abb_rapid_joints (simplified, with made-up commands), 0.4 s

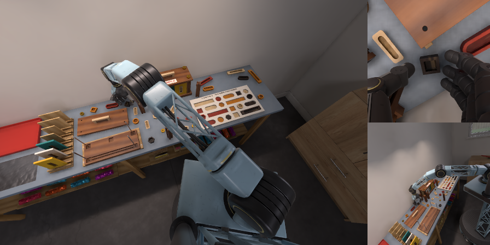R joints -54 75 -5 49 6 56 -26, 612 713 823, 0 0 -100, 24 97 0, 51, tips 0 -38 176, 30 36 178, 0 36 178, -30 36 178. Torso joints 589. Base. Camera 5 213 1722, 48 7 -87, 14 -99 0
MoveAbsJ [-54.3,74.8,-5.2,48.9,6.1,56.3,-26.3], v10, fine, tool0;
g_MoveTo 51.1;
Set_thumb [0.0,-38.1,175.6];
Set_index [30.3,36.3,178.0];
Set_middle [0.0,36.3,178.3];
Set_ring [-30.3,36.2,178.4];
Set_torso [589.1];
Set_base [0.0,0.0,0.0];

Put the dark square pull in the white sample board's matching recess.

MoveAbsJ [-54.2,76.4,-5.0,47.9,6.1,55.7,-26.3], v50, fine, tool0;
g_MoveTo 51.6;
Set_thumb [0.0,-37.8,175.7];
Set_index [30.3,35.9,178.1];
Set_middle [0.0,36.1,178.2];
Set_ring [-30.3,36.4,178.4];
